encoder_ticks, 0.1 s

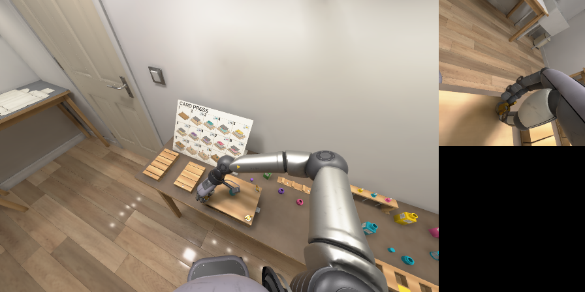R joints 87 35 66 103 117 42 117, 379 25 868, 0 0 -100, -36 93 0, 13, tips 6 26 104, 19 50 104, 6 54 106, -8 35 52. Torso joints 822. Base. Head -5 49. Camera 128 -9 1492, 66 -6 -75, -9 -100 0
3033,2451,2802,3225,3376,2526,3384,13,6,26,104,19,50,104,6,54,106,-8,35,52,822,0,0,2048,1991,2602

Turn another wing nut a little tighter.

3062,2463,2759,3264,3320,2437,3520,0,13,31,103,19,50,104,5,51,104,-8,35,51,822,0,0,2048,1991,2602
